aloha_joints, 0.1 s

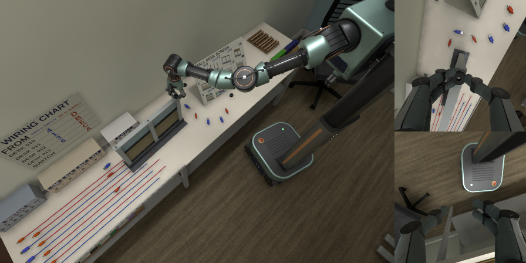R joints -49 9 120 9 -74 -85, 130 -256 84, -5 4 -100, 2 100 4, 45, tips 0 -31 145, 12 30 146, -12 30 146. L joints 20 64 47 57 -87 -8, 385 744 291, 2 1 -100, -86 -51 -2, 13, tips 0 15 144, 12 -15 146, -12 -16 145. Torso joints 878. Base. Camera -274 971 1271, 39 -21 -90, -47 -88 0
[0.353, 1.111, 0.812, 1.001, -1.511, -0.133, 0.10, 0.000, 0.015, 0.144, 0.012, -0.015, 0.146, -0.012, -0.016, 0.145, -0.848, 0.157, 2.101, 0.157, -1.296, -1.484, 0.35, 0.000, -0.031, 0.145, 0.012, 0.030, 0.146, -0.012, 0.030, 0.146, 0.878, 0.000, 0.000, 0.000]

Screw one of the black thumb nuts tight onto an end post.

[0.354, 1.112, 0.811, 1.006, -1.514, -0.363, 0.00, 0.000, -0.013, 0.127, 0.012, 0.009, 0.135, -0.012, 0.007, 0.135, -0.847, 0.158, 2.100, 0.158, -1.296, -1.483, 0.36, 0.000, -0.032, 0.145, 0.012, 0.031, 0.146, -0.012, 0.031, 0.146, 0.878, 0.000, 0.000, 0.000]
